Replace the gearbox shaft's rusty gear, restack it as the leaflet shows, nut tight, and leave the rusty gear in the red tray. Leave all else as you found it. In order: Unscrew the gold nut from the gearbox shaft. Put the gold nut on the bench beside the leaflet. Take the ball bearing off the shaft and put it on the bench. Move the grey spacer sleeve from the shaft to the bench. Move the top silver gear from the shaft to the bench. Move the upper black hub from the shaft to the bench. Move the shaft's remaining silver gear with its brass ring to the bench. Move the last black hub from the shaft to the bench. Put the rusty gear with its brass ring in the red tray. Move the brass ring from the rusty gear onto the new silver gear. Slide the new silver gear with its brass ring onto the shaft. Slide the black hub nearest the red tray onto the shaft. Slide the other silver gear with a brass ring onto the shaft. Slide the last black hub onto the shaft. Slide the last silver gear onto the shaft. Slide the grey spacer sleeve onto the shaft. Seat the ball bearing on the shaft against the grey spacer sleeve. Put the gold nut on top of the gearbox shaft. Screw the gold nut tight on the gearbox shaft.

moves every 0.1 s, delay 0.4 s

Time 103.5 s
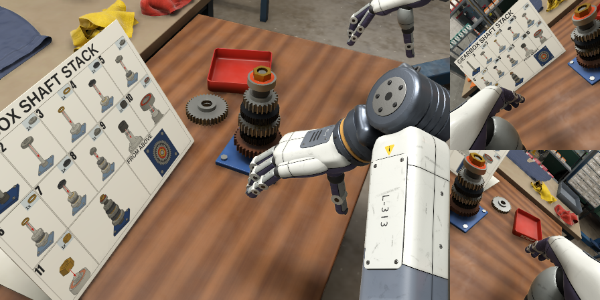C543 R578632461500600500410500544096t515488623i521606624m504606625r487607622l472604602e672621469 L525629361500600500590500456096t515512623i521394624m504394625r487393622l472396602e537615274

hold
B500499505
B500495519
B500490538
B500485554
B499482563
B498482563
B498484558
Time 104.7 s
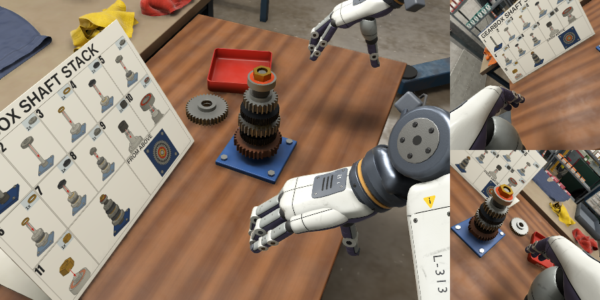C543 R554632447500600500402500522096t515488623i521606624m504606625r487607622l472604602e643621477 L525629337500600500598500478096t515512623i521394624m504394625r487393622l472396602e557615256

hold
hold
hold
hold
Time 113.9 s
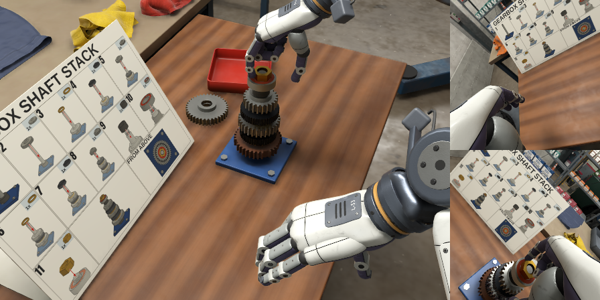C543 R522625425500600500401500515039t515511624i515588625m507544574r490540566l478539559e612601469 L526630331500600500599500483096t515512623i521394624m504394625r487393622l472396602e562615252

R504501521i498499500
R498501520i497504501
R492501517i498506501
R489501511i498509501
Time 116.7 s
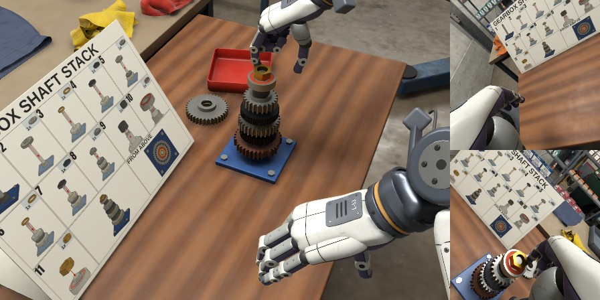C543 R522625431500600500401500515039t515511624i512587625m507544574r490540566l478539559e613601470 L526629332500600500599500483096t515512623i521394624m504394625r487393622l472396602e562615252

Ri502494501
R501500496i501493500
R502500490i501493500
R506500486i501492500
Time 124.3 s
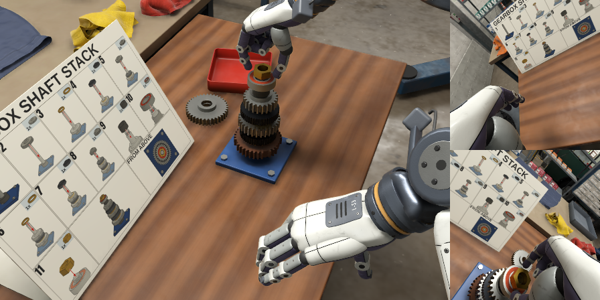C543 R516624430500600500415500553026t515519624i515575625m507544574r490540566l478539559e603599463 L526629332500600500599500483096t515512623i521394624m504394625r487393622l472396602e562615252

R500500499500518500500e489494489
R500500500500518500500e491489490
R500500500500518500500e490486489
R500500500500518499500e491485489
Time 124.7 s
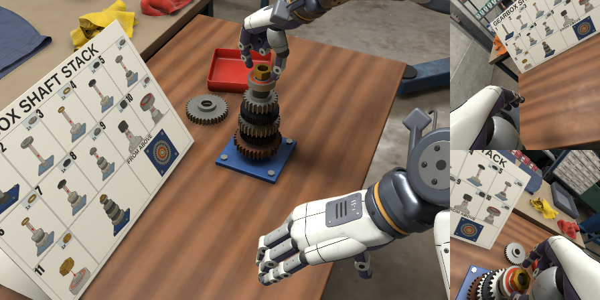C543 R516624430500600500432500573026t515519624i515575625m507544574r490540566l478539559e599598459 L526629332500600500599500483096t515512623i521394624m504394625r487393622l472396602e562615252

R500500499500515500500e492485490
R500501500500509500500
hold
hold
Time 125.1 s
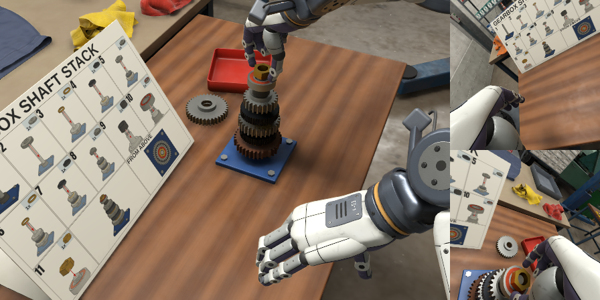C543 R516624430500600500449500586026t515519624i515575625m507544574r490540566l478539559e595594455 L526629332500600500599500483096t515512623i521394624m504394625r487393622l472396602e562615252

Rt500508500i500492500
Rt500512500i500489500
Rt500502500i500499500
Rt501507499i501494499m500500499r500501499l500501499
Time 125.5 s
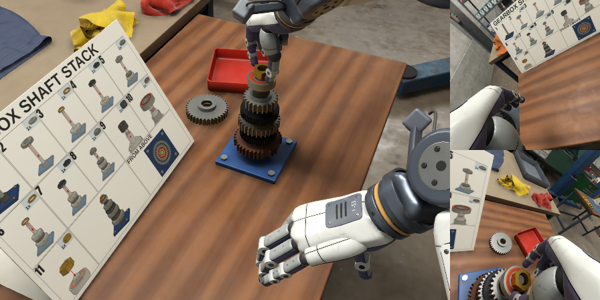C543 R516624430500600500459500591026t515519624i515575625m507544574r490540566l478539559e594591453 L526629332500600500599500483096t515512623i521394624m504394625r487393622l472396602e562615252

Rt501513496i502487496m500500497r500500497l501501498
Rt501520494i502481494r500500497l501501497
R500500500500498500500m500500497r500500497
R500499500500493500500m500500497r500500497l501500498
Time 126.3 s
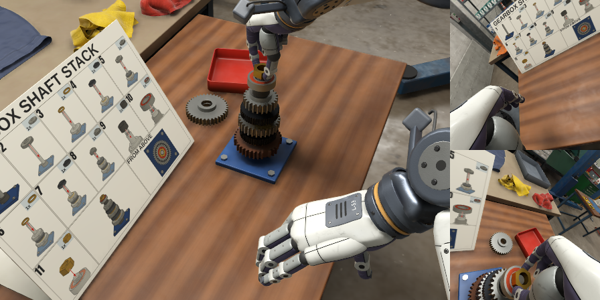C543 R516624430500600500456500590013t515527624i515566625m507544570r490540562l479540556e595592454 L526629332500600500599500483096t515512623i521394624m504394625r487393622l472396602e562615252

R500499501500484500500t502518495m500500497r500501498l500501498
R500498501500485500500
R500499501500486500500m500501498r500501498
hold
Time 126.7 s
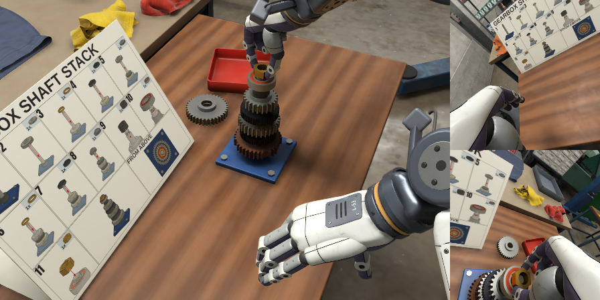C543 R516624430500600500435500576013t515527624i516566625m507544566r490541558l479540553e598592458 L526629332500600500599500483096t515512623i521394624m504394625r487393622l472396602e562615252

Rm500501499r499501499l500501499
hold
hold
R500494500500499500500
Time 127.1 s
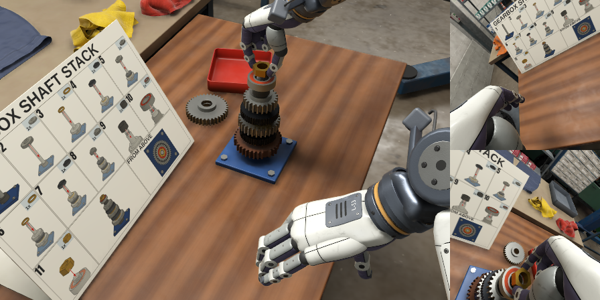C543 R516623430500600500424500565013t515527624i516566625m507545564r490542556l478541552e602592461 L526629332500600500599500483096t515512623i521394624m504394625r487393622l472396602e562615252

R499490498
R493488492500497500500
R485494484500494500500
R475505475500490500500
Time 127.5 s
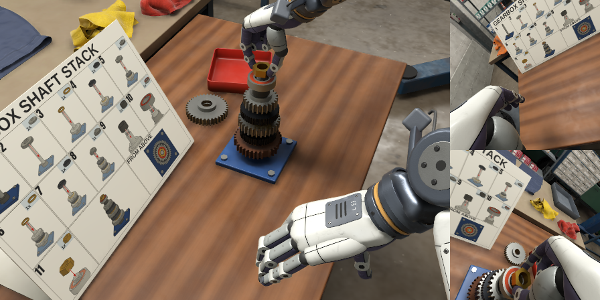C543 R516623430500600500424500565014t515527624i516566625m507545563r490542556l478542551e602592461 L526629332500600500599500483096t515512623i521394624m504394625r487393622l472396602e562615252

R468518468500488500500
R464529465500486500500
R464534464500485500500
R466538465500485500500
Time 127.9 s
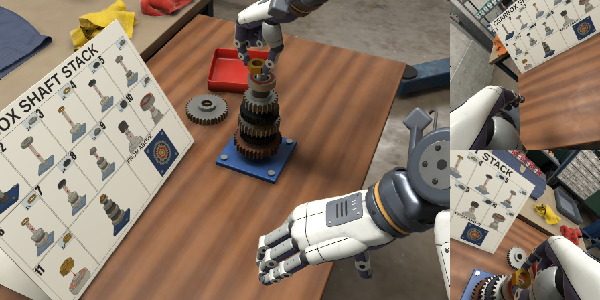C543 R509622423500600500418500557014t515527624i516566625m507545563r490542556l478542551e598591457 L526629332500600500599500483096t515512623i521394624m504394625r487393622l472396602e562615252

R466540465500485501500
R468542468500485501500
R469545469500485501500
R471547471500485501500
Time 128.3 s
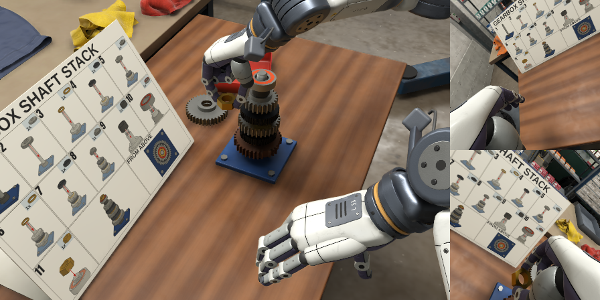C543 R497633411501600501409501542014t515527624i516566625m507545563r490542556l478542551e588596446 L526629332500600500599500483096t515512623i521394624m504394625r487393622l472396602e562615252

R474549473499485501500
R480550480499486501500
R485549486500488501500
R492541493500492500500
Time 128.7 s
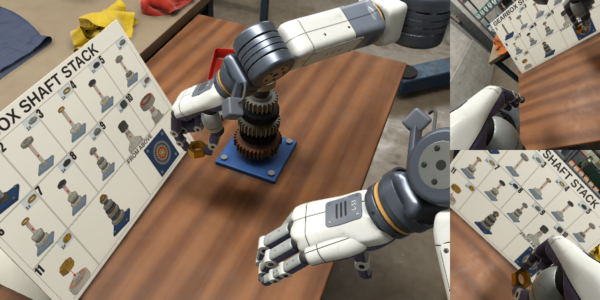C543 R484650399501600501403501523014t515527624i516566625m507545563r490542556l478542551e581604434 L526629332500600500599500483096t515512623i521394624m504394625r487393622l472396602e562615252

R497529497500496500500
R500519500
R500512500
R500507500
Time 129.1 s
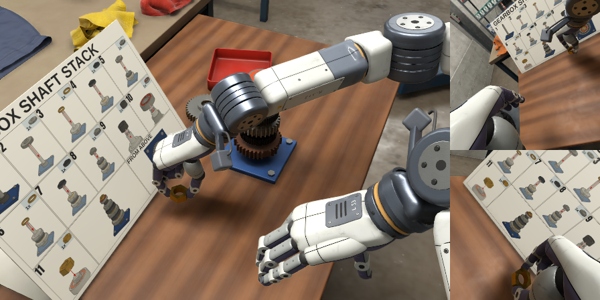C543 R478669392501600500400501507014t515527624i516566625m507545563r490542556l478542551e578613424 L526629332500600500599500483096t515512623i521394624m504394625r487393622l472396602e562615252

hold
R500502500500500500500
hold
hold
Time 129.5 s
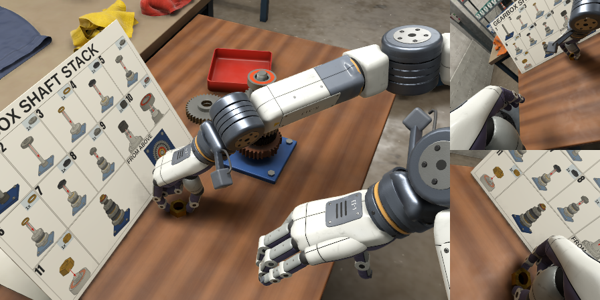C543 R478674392500600500400500506014t515527624i516566625m507545563r490542556l478542551e578616423 L526629332500600500599500483096t515512623i521394624m504394625r487393622l472396602e562615252

R500500500
hold
hold
hold
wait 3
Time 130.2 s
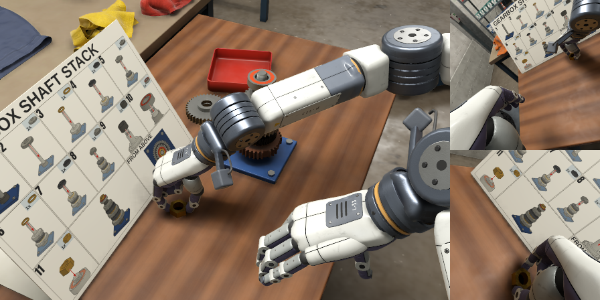C543 R478674392500600500400500506014t515527624i516566625m507545563r490542556l478542551e578616423 L526629332500600500599500483096t515512623i521394624m504394625r487393622l472396602e562615252

hold
Rt502513497i502488497r500501500
R500501500t500504499i500496499r500501500
R500502501t500499500i500501500r500499500
Rt500497500i500504500r500499500
Rt500495500i500506500m500500501
Rt500493500i500508500m500499505r500499502l500500503
R500502500t500492501i499509501m500500506r500499506l501498505
Rt500493501i499508501m499500506l500499503
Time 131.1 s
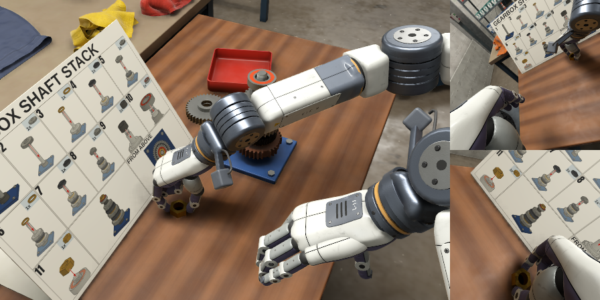C543 R478674392500600500400500506016t515525624i516567625m507545563r490542556l478542551e578616423 L526629332500600500599500483096t515512623i521394624m504394625r487393622l472396602e562615252

Rt500495501i499506501m499500506l501498505
Ri499505500m500499505r500500502
Rt500498500m500499503r500500502
R500502501i500502500r500500502l500500502
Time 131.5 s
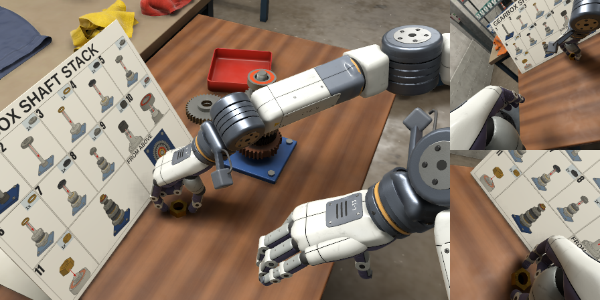C543 R478674392500600500400500506027t515518624i515576625m507545569r490540561l478540555e578616423 L526629332500600500599500483096t515512623i521394624m504394625r487393622l472396602e562615252

R500500500t500505499i501496500r500500502
R500494500t500513498i501488499m500500498r500500499l500500499
R500489500t501520496i502480497m500500497r500500497l501500497
R500485500t501517496i502482496m500500497
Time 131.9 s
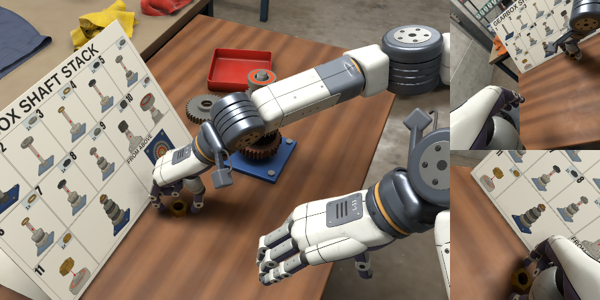C543 R478674392500600500400500506030t515516625i515580625m506543574r490540564l478539559e578616423 L526629332500600500599500483096t515512623i521394624m504394625r487393622l472396602e562615252

R500488500t499490502i499507501m500500502r500500502l500500502
R500492500t499484503m500500502r500499503l500500502
Rm500500502r500500502
Rm500500501r500500502l500500501
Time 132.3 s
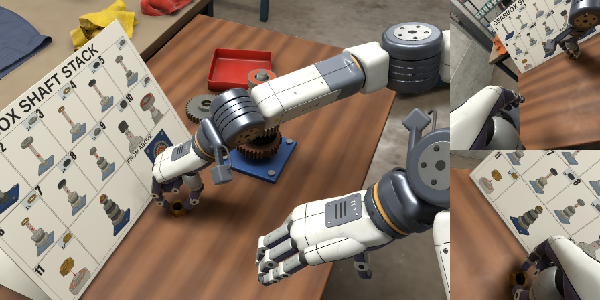C543 R478671392500600500400500506003t516534621i517562623m506543571r490540562l479539557e578614424 L526629332500600500599500483096t515512623i521394624m504394625r487393622l472396602e562615252

hold
hold
Rt500499501i500502501m500500502
Rt500492501i501510501m499499511
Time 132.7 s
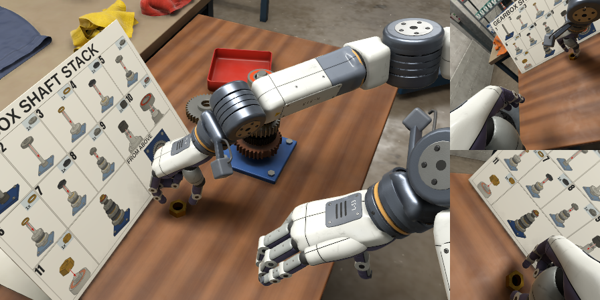C543 R478669392500600500400500506026t515519624i515575625m506543574r490540565l478539559e578613425 L526629332500600500599500483096t515512623i521394624m504394625r487393622l472396602e562615252

Rt500481501i503516501m498513534
Rt500476499i507523499m498543547
Rt501481499i505520498m499555537
Rt500487497i505512498m502544515
Ri503505499m502523501
Rm502512499
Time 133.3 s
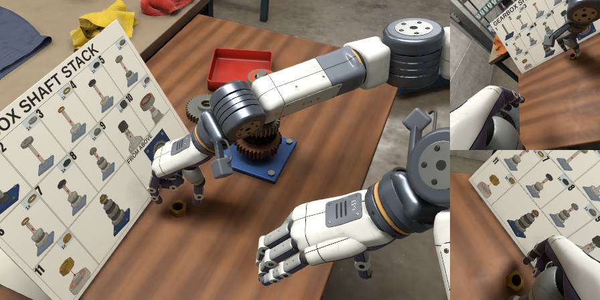C543 R478669392500600500400500506059t515501626i518593627m504556610r490540566l478539560e578613425 L526629332500600500599500483096t515512623i521394624m504394625r487393622l472396602e562615252

Rt500499500
hold
hold
hold
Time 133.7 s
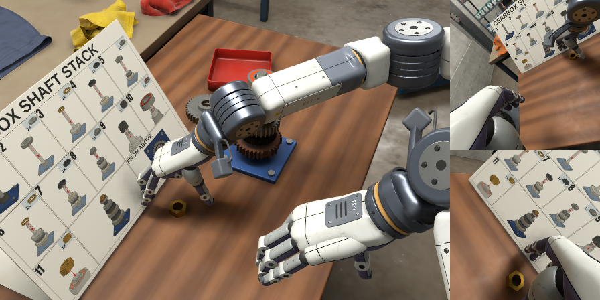C543 R478669392500600500400500506096t515489623i523605625m506601625r490540566l478539560e578613425 L526629332500600500599500483096t515512623i521394624m504394625r487393622l472396602e562615252

R504491504500501500500t500511501i500488500m500487500
R508481508500502500500
R515469516500504500500t500513501i500489500m500488500
R520463520500505500500t500506500i500501500m500499500
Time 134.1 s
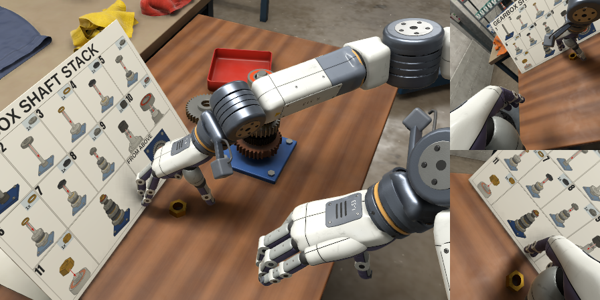C543 R478669392500600500400500506096t515488623i524604625m507605625r490540566l478539560e578613425 L526629332500600500599500483096t515512623i521394624m504394625r487393622l472396602e562615252

R524458525500505500500t500511501i500495501m500494500r500500499l501500499
R526458526500505500500t500505500i500495500r500501500l501500500
R527458527500505499500i500496500r500501500
R527458527500505499500i500498499m500498500r500500501
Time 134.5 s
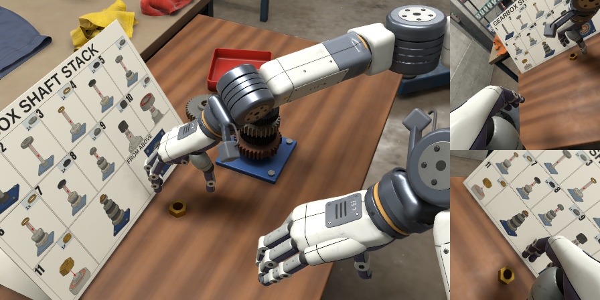C543 R484656399500600501401500511075t515502624i524593626m507593625r490540566l478539560e581608434 L526629332500600500599500483096t515512623i521394624m504394625r487393622l472396602e562615252

R528460528500505499500t500511500i500496500m500493500r500500499l500500499
R529460529499506500500t500499500i501500500m500499500r500499500l500500499
R529463529499506500500t500498500i501500500l499500500
R529464530500505499500i500501500l500500501
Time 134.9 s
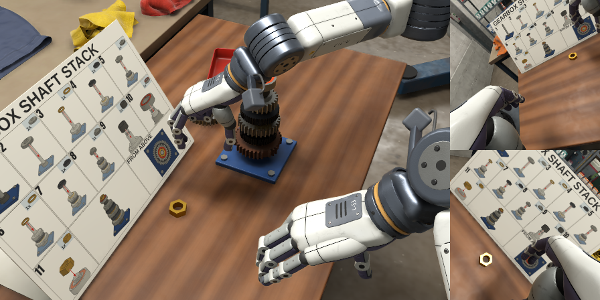C543 R494640409500600501402500518065t515507625i523587625m506587625r490540566l479539560e588600447 L526629332500600500599500483096t515512623i521394624m504394625r487393622l472396602e562615252

R529469530500505499500
R529474529500505499500l501500500
R525487524500504500500
R518500518500503500500
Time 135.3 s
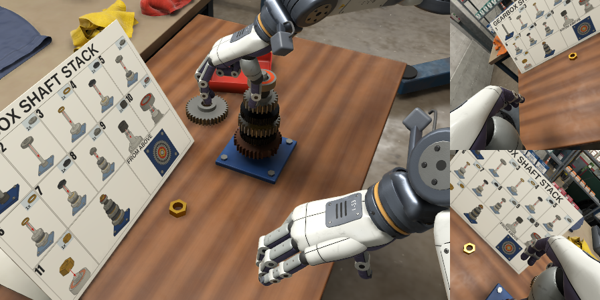C543 R505627419499600500403499525063t515508625i524586625m507586625r490540566l478539560e598594458 L526629332500600500599500483096t515512623i521394624m504394625r487393622l472396602e562615252

R510514511
R504521505500501499500
R501522502
R500517500
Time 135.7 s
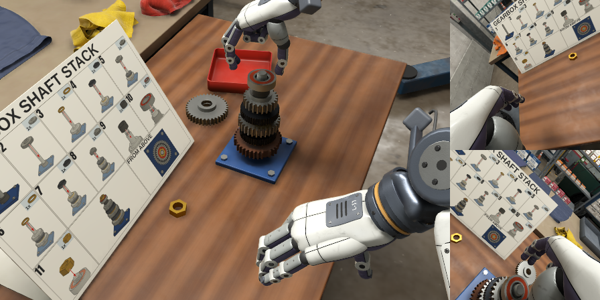C543 R515621429499600500405499530064t515507625i524586625m507586625r490540566l479539560e607592465 L526629332500600500599500483096t515512623i521394624m504394625r487393622l472396602e562615252

R500509500
hold
hold
Rt500505500i500494500m500494500
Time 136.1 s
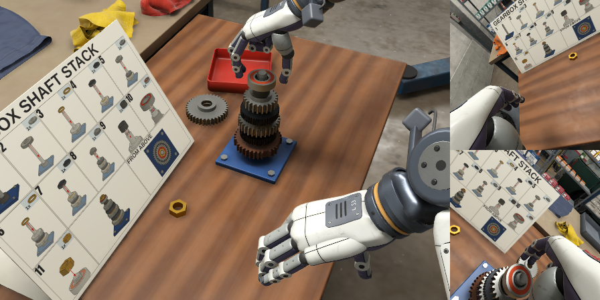C543 R516629430500600500405500531064t515507625i524586625m507586625r490540566l479539560e609595467 L526629332500600500599500483096t515512623i521394624m504394625r487393622l472396602e562615252

Rt500511500i500488500m500488500
Ri500488500m500488500
Rt500510500i500489500m500489500
Rt500504499i500498499m500498499
Rt501518496i499492498m499493497r500501498l500500498
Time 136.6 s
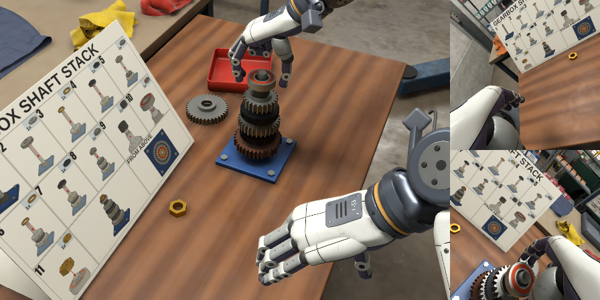C543 R516629430500600500405500531054t515512625i524581626m507580625r490540566l479539560e609596467 L526629332500600500599500483096t515512623i521394624m504394625r487393622l472396602e562615252

Rt503532492i498486497m499487496r500500497l500500497
Rt503535490i498483496m499485495r500500497l501500497
Rt503536490i498480496m500482495r500500497l501501497
Rr500500497
Rt503536489r500500497l500500498
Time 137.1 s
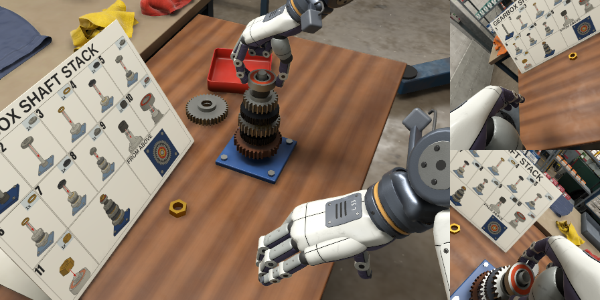C543 R516629430500600500405500531044t515516624i524576625m506575625r490540564l479539558e609596467 L526629332500600500599500483096t515512623i521394624m504394625r487393622l472396602e562615252

Rr500500497l500500498
hold
Rr500501497l500501498
R500497500
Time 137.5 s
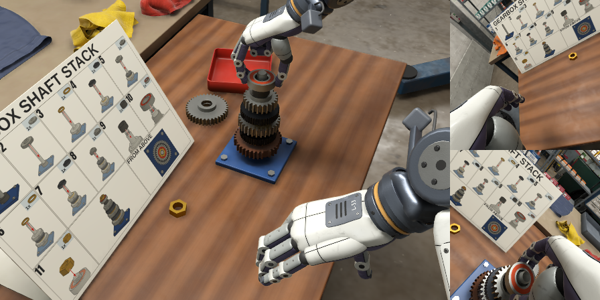C543 R516629430500600500405500531043t515516624i524575625m506574625r490540561l479540555e609596467 L526629332500600500599500483096t515512623i521394624m504394625r487393622l472396602e562615252

R500493500
R500489500r499501499l500501499
R500486500
R501484499
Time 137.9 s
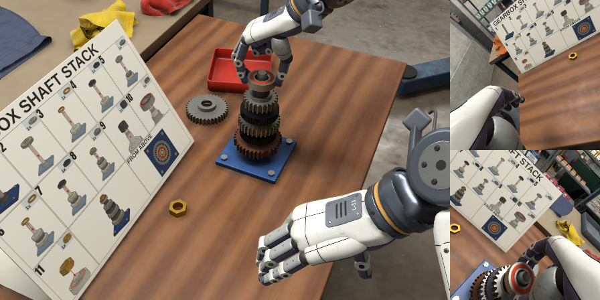C543 R516629430500600500405500531043t515516624i524575626m506574625r490541557l479541552e609596467 L526629332500600500599500483096t515512623i521394624m504394625r487393622l472396602e562615252

R501485499t504536489r500502499
R501487499
R501486499
R507487495500499500500
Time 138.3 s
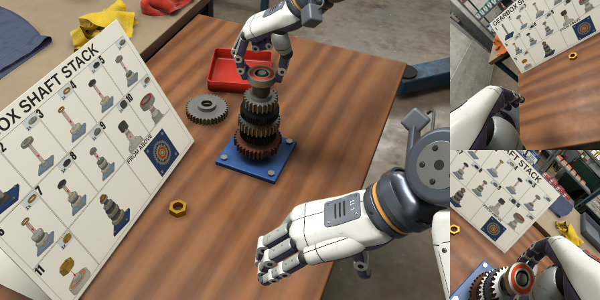C543 R516624430500600500405500531043t515517624i524575626m506574625r490541557l478542552e609594467 L526629332500600500599500483096t515512623i521394624m504394625r487393622l472396602e562615252

R516491489500497500500
R526501482500496500500
R533515477500495500500
R536529475500494500500
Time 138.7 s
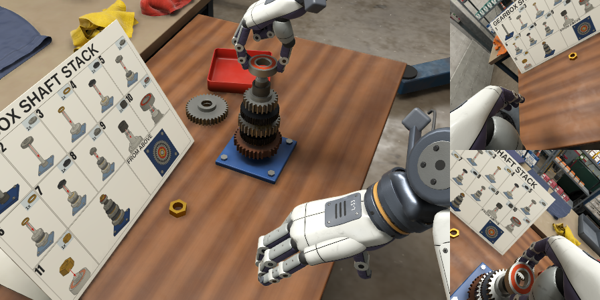C543 R517620429500600500405500531043t515517624i524575626m506574625r490543556l478542551e608592466 L526630332500600500599500483096t515512623i521394624m504394625r487393622l472396602e562615252

R535539476500494499500
R531544479500494499500
R528549481500493499500
R523551484499493500500
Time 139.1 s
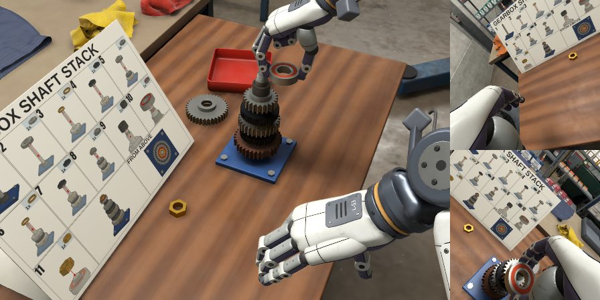C543 R528624421499600500403499524043t515517624i524575626m506574625r490543556l478542551e614594470 L526629332500600500599500483096t515512623i521394624m504394625r487393622l472396602e562615252

R518553487499494500500
R514554490500494500500
R510556493500494500500
R506550496500494500500
